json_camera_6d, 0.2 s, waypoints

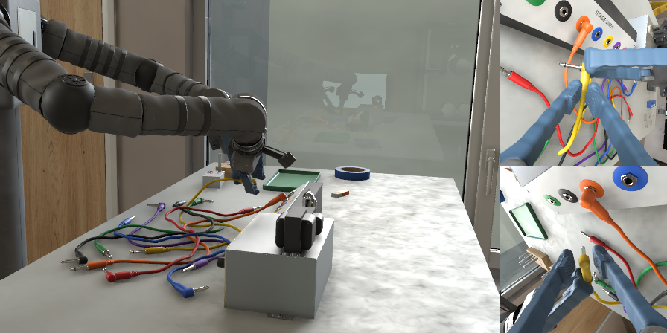R 11 34 1414, 9 53 84, -35 81 -47, 25. L -25 22 1443, 25 74 -63, -21 -59 -78, 6. Camera 388, 2 -98 -18
{"right": {"position": [0.011, 0.034, 1.414], "rotation": [0.934, 0.252, -0.253, -0.347, 0.810, -0.472], "gripper": 0.025}, "left": {"position": [-0.025, 0.022, 1.443], "rotation": [0.945, -0.328, -0.006, -0.211, -0.593, -0.777], "gripper": 0.006}}

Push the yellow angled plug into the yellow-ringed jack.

{"right": {"position": [0.012, 0.035, 1.415], "rotation": [0.933, 0.251, -0.256, -0.348, 0.810, -0.473], "gripper": 0.000}, "left": {"position": [-0.025, 0.022, 1.443], "rotation": [0.945, -0.328, -0.005, -0.208, -0.590, -0.780], "gripper": 0.000}}
